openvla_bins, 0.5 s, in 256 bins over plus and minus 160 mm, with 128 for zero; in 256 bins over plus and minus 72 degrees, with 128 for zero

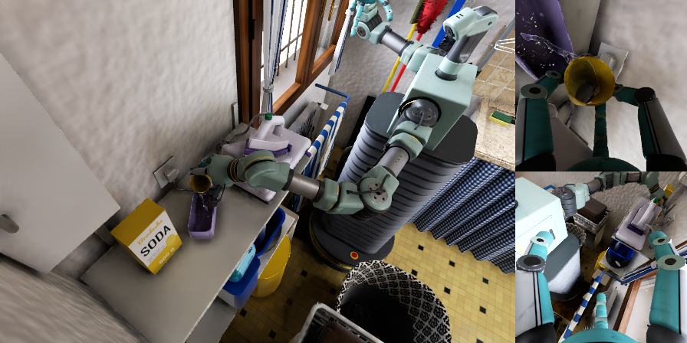R 390 -554 947, -17 98 -10, -92 -12 38, 142, tips 0 -82 147, 71 41 147, -71 41 147. L -172 2 766, -76 3 65, -65 -1 -76, 45, tips 0 16 146, 49 -30 148, -15 -10 146. Camera 739, 2 -62 -79

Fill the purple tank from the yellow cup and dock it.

128 128 128 128 128 128 255 128 128 128 128 128 128 128 128 128 122 134 126 149 128 114 54 128 128 128 128 128 128 128 128 128
